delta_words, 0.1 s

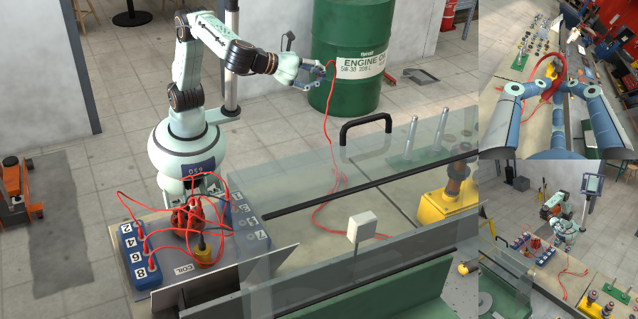R 215 671 1274, 91 35 20, 21 0 -98, 9, tips 0 -20 146, 7 5 144, -7 4 143. Base. Camera 1280, -2 60 80, 100 3 0

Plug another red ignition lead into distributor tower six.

R right 0 tipaway 0 open 3t501530481i486479485m503483494
